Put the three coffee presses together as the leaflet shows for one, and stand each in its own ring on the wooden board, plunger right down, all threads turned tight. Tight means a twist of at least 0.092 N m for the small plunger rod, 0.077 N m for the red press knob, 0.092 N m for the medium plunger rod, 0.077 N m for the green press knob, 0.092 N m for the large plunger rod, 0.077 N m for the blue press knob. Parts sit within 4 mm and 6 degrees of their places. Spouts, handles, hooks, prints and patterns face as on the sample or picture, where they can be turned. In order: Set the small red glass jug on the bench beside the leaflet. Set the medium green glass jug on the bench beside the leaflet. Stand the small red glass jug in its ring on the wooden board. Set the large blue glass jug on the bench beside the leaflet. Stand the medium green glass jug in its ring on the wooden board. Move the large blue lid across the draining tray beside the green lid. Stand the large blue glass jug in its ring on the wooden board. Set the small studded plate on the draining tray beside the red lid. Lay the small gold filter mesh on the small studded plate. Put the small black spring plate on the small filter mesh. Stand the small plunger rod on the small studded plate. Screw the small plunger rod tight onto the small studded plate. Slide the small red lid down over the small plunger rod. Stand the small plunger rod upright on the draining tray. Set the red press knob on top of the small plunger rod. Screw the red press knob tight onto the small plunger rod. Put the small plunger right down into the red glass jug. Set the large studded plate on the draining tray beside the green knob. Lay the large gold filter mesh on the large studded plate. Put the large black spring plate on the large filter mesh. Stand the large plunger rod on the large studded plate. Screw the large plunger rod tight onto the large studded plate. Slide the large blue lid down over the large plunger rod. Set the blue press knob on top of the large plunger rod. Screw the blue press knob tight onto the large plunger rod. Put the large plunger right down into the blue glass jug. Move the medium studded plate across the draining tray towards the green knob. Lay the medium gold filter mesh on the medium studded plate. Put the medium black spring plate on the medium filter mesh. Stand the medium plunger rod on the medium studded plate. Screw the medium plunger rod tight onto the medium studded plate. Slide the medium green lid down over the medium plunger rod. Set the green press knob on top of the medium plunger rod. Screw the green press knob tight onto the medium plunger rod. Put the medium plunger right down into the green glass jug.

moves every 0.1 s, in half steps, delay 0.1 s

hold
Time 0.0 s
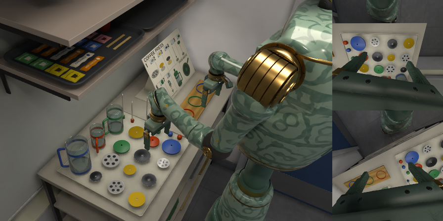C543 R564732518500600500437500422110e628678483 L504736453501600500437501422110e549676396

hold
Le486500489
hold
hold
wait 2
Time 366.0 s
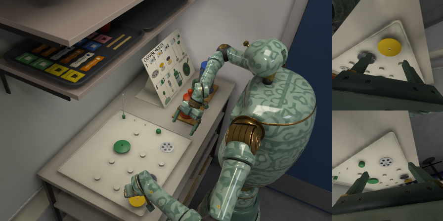C543 R534775512464587465569500428110e587710592 L486787423487591540405501468086e551731357

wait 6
L503504500
L503512500
L502524499
L500530497
L502532499
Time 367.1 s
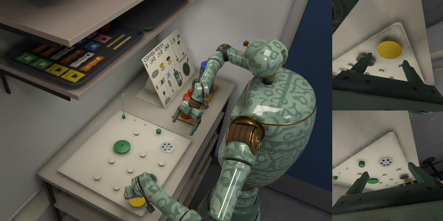C543 R534775512464587465569500428110e587710592 L486791423487591540405501468086e551732357

L502530499
L500522500
L500514500
L500506500
hold
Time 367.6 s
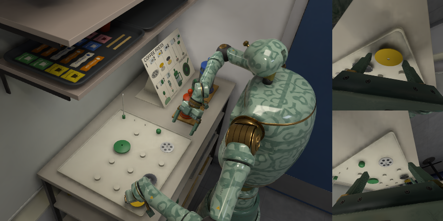C543 R534775512464587465569500428110e587710593 L487797423487591540405501468086e552736359

hold
L500500500498500501485
hold
hold
hold
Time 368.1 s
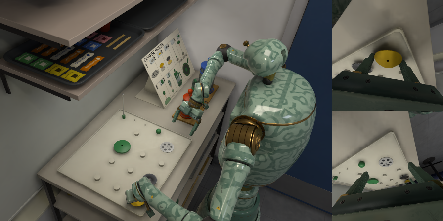C543 R534775512464587465569500428110e587710593 L486797423486591540405500468071e552737359

hold
hold
L503492500
L503482500
L500468500
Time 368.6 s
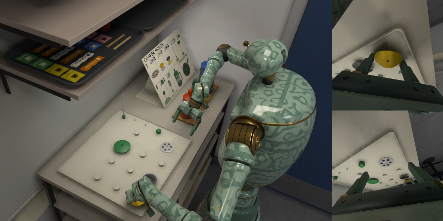C543 R534775512464587465569500428110e587710593 L487796423486591540405500468071e552736359

L500460500e495482491
L500466500
L500476500
L500488500
hold
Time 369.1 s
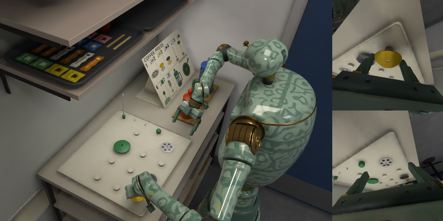C543 R534775512464587465569500428110e587710592 L486788423486591539405500468071e551732357

hold
L507498515
L513498533500502500500
L523500558501504502500
L531500578501506502500
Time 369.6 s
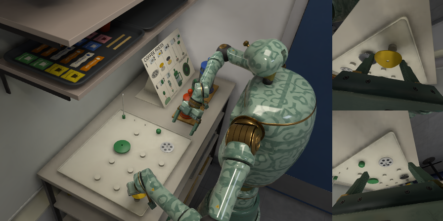C543 R534775512464587465569500428110e587710592 L488788427487591540405500468071e550732358

L536500591500508500500e478540537
L540500596502508499500e477548549
L541500600502508499500e478552556
L539500599500508500500e477552561
L541498600500508500500e478552569
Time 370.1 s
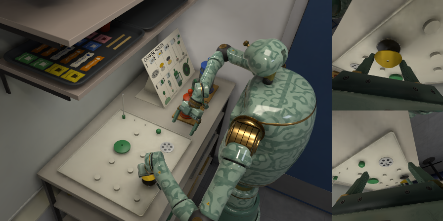C543 R534775512464587465569500428110e587710592 L498789452490591541403500475071e545742368

L541500600500508500500e478548573
L539500599503508500500e482546578
L539500599502508499500e486542582
L539500599500508500500e487538587
L539498599500508500500e488532588
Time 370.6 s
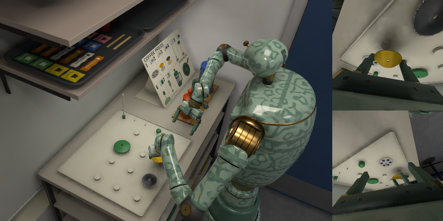C543 R534775512464587465569500428110e587710592 L508789478493591541402500482071e540755388

L539500594500508500500e494528586
L535498587500508500500e497522581
L529500566502506499500
L519500544
L508498519501502502500
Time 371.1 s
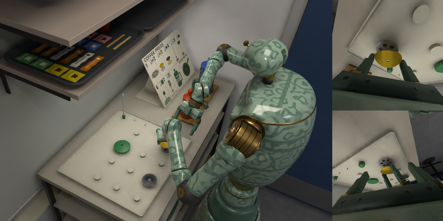C543 R534775512464587465569500428110e587710592 L517789500496591542401500489071e538762409

L504498505
hold
hold
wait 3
L499500498
hold
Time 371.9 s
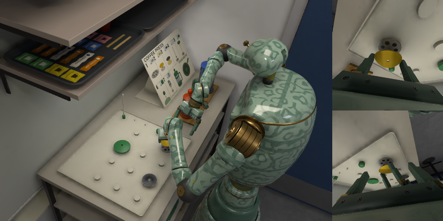C543 R534775512464587465569500428110e587710592 L518789502495591542401500489071e538762412

hold
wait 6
L502502499
L502508499
L502516499
L501520502
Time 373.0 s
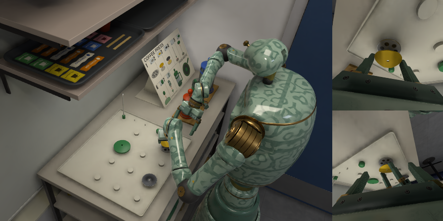C543 R534775512464587465569500428110e587710592 L518790501495591542401500489071e538762411

L501520502
L502518499
L502518499
L500516500
L500512500
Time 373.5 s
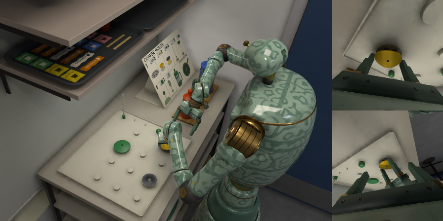C543 R534775512464587465569500428110e587710592 L518796501495591542401500489071e540763411

L500506500
L502502499
L502500499
hold
hold
L500500500500500500511
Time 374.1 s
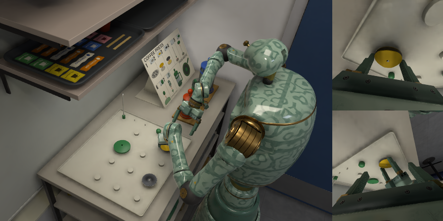C543 R534775512464587465569500428110e587710592 L518797501495591542401500489071e541763410

hold
hold
hold
L502494499
L502486496
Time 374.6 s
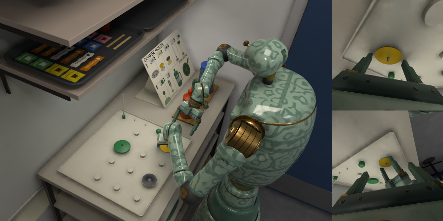C543 R534775512464587465569500428110e587710592 L518797501495591542401500489082e541763410

L499476488
L494466477
L488466459502500499504
L481476436503502500500
L473486420503502500500e502478422
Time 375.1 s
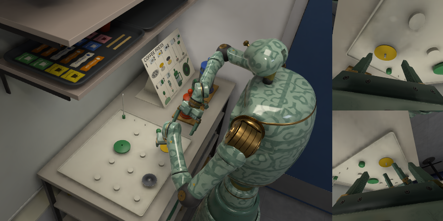C543 R534775512464587465569500428110e587710592 L516790495495590543401500489086e538761406

L468490414504502499500e509472414
L465492410504502499500e510466413
L465492408504502502500e512460412
L467492409504502502500e514456418
L467492409504502499500e518450422
